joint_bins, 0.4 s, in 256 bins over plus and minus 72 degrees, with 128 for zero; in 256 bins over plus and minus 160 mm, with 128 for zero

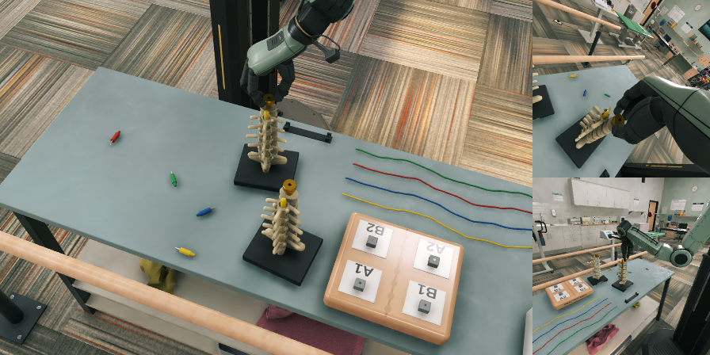R joints 45 15 102 -40 -110 72, 336 -432 264, 0 0 -100, -69 -73 0, 19, tips 19 36 149, 31 74 150, 7 74 149, -13 51 68. Torso joints 825. Base. Camera 867 -1078 1097, -38 46 -81, 77 64 1

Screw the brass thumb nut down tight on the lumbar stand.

136 115 146 149 156 77 48 127 123 128 128 131 128 128 131 129 128 128 128 128 128 128 128
